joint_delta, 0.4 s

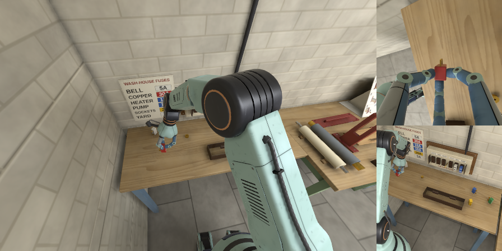R joints -26 36 88 20 55 51, 436 313 952, -21 26 -94, 77 -56 -32, 14, tips 0 -15 145, 16 12 146, -8 5 143. Torso joints 286. Base. Head -3 48. Camera 50 207 1535, 66 -3 -75, -4 -100 0

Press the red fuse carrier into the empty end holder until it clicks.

R590422576484373762506t500526484i466474469m527487478
